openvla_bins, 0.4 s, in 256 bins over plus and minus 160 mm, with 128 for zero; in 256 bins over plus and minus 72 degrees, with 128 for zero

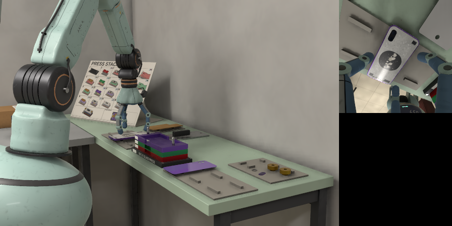R -143 53 1576, 1 99 17, 46 14 -87, 96, tips 0 -56 147, 49 28 147, -48 28 147. Base. Camera 374, -2 -98 -17

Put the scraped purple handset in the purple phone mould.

128 134 129 128 128 128 173 128 128 128 128 128 128 128 128 128 128 128 128
